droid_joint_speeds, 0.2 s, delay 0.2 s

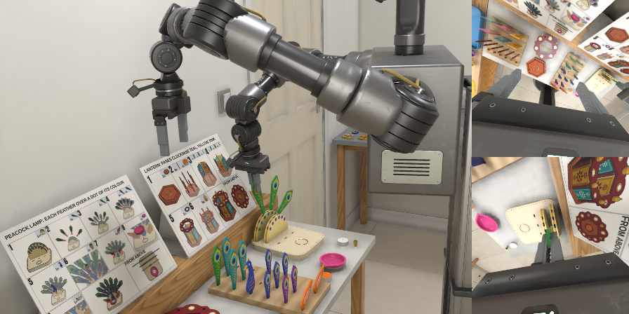R joints 97 34 -124 98 -69 1 83, 503 -333 964, -6 -16 -99, 94 -35 0, 4. L joints 120 7 -111 73 -83 33 152, 584 113 1245, 0 0 -100, 0 -100 0, 110. Torso joints 857. Base. Camera 100 1225 1571, 27 -92 -29, -96 -27 -6

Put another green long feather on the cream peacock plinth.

[-0.06, 0.00, -0.01, -0.04, 0.04, -0.04, -0.03, 1.00, 0.00, 0.00, 0.00, 0.00, 0.00, 0.00, 0.00, 0.00, 0.000, 0.000, 0.000, 0.00]
